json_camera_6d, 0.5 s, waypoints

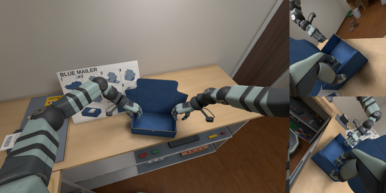R 180 113 689, 0 66 75, -99 -10 9, 22, tips 13 22 104, 17 57 106, 3 57 105, -11 57 102. L -59 112 742, 5 66 75, -100 -2 9, 22, tips 12 -22 105, 18 -56 105, 3 -57 105, -11 -57 102. Base. Head 6 49. Camera 1512, 0 -66 -75
{"right": {"position": [0.180, 0.113, 0.689], "rotation": [-0.138, 0.744, -0.654, -0.990, -0.104, 0.091], "gripper": 0.022, "thumb": [0.013, 0.022, 0.104], "index": [0.017, 0.057, 0.106], "middle": [0.003, 0.057, 0.105], "ring": [-0.011, 0.057, 0.102]}, "left": {"position": [-0.059, 0.112, 0.742], "rotation": [-0.074, 0.747, -0.661, -0.996, -0.023, 0.085], "gripper": 0.022, "thumb": [0.012, -0.022, 0.105], "index": [0.018, -0.056, 0.105], "middle": [0.003, -0.057, 0.105], "ring": [-0.011, -0.057, 0.102]}, "base": [0.000, 0.000, 0.000], "head": [0.105, 0.847]}

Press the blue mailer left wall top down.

{"right": {"position": [0.181, 0.113, 0.689], "rotation": [-0.138, 0.744, -0.654, -0.990, -0.104, 0.091], "gripper": 0.022, "thumb": [0.012, 0.022, 0.104], "index": [0.017, 0.057, 0.106], "middle": [0.003, 0.057, 0.105], "ring": [-0.011, 0.057, 0.102]}, "left": {"position": [-0.075, 0.096, 0.712], "rotation": [-0.073, 0.746, -0.662, -0.997, -0.055, 0.048], "gripper": 0.022, "thumb": [0.012, -0.022, 0.105], "index": [0.018, -0.056, 0.105], "middle": [0.003, -0.057, 0.105], "ring": [-0.011, -0.057, 0.102]}, "base": [0.000, 0.000, 0.000], "head": [0.105, 0.847]}
